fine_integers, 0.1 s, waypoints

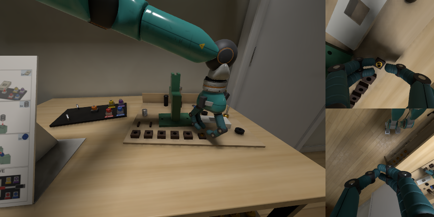R 332 -272 336, 0 1 -100, 0 100 1, 0, tips 0 -7 145, 12 3 146, -12 3 146. L 507 121 30, -1 0 -100, -42 -91 0, 19, tips 0 19 129, 12 -17 131, -12 -17 130. Base. Head 37 26. Camera 181 55 266, 72 54 -44, 60 -80 0
33193,-27232,33597,-43,31409,94,0,0,-718,14488,1151,301,14623,-1151,301,14623,50677,12120,2988,30651,-6760,-142,1866,0,1855,12935,1151,-1700,13079,-1152,-1742,13047,0,0,0,6444,4543

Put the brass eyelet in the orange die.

33194,-27212,33622,-1,31400,-3,76,0,-616,14451,1151,156,14572,-1152,156,14572,50617,12199,2788,30652,-6756,-137,1514,0,1555,12835,1152,-1500,12979,-1152,-1542,12947,-1,10,4,6371,4485
